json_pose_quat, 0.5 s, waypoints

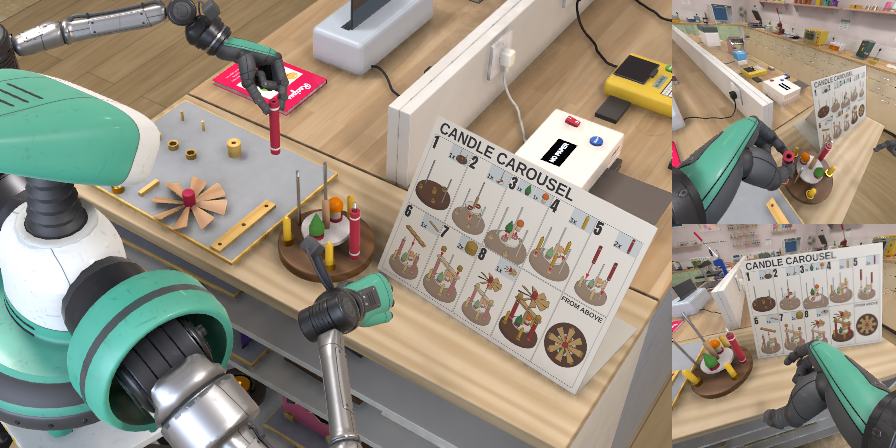R 423 -106 124, 18 65 -74, 97 -26 1, 51, tips 15 1 124, 15 92 126, 6 44 74, -10 40 66, -21 39 60. L 524 226 263, -16 -64 -75, -98 20 3, 4, tips 15 -33 124, 16 -59 126, 7 -45 62, -10 -43 56, -22 -41 51. Base. Camera -289 -935 1277, 47 57 -68, 77 -64 -1
{"right": {"position": [0.423, -0.106, 0.124], "rotation": [0.215, -0.740, -0.569, -0.288], "gripper": 0.051, "thumb": [0.015, 0.001, 0.124], "index": [0.015, 0.092, 0.126], "middle": [0.006, 0.044, 0.074], "ring": [-0.010, 0.040, 0.066], "little": [-0.021, 0.039, 0.060]}, "left": {"position": [0.524, 0.226, 0.263], "rotation": [0.281, 0.597, -0.722, 0.209], "gripper": 0.004, "thumb": [0.015, -0.033, 0.124], "index": [0.016, -0.059, 0.126], "middle": [0.007, -0.045, 0.062], "ring": [-0.010, -0.043, 0.056], "little": [-0.022, -0.041, 0.051]}, "base": [0.000, 0.000, 0.000]}

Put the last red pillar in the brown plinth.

{"right": {"middle": [0.006, 0.044, 0.075], "ring": [-0.010, 0.039, 0.066]}, "left": {"position": [0.525, 0.168, 0.264], "rotation": [0.291, 0.560, -0.750, 0.198], "gripper": 0.000, "thumb": [0.017, -0.051, 0.118], "index": [0.018, -0.041, 0.119], "ring": [-0.011, -0.044, 0.055], "little": [-0.021, -0.041, 0.052]}}
